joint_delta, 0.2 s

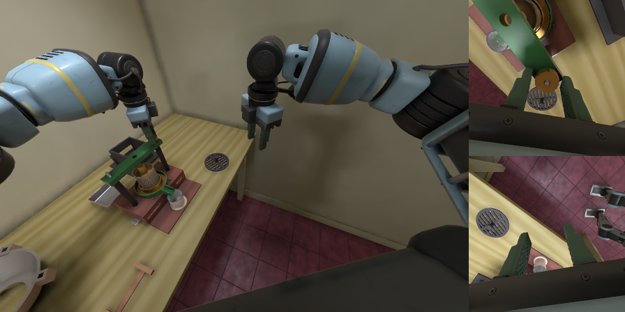R joints 126 33 -89 93 99 -97 -46, 523 -155 280, 0 0 -100, -95 -30 0, 46. L joints 124 15 -99 49 -79 91 132, 658 169 243, -1 1 -100, 99 15 -1, 40. Torso joints 421. Base. Head -12 45. Camera 186 -17 571, 69 -15 -71, -21 -98 0

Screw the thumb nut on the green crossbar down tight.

L502497493493509498785480 B500500500 E501500
